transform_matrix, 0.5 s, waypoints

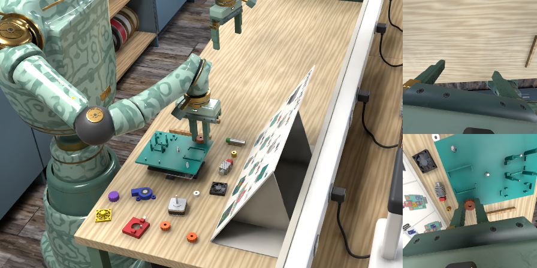R 487 -100 75, 0 0 -100, -100 3 0, 22. L 432 317 151, 1 0 -100, -29 -96 0, 110. Base. Camera 973 -1252 1055, -31 73 -61, 94 34 -6
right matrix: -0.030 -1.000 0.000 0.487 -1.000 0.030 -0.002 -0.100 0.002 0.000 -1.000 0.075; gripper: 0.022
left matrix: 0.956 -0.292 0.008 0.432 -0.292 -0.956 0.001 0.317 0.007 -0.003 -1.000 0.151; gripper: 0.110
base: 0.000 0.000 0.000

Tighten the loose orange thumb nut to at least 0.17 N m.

right matrix: -0.577 -0.817 -0.002 0.487 -0.817 0.577 -0.002 -0.099 0.003 0.000 -1.000 0.075; gripper: 0.012
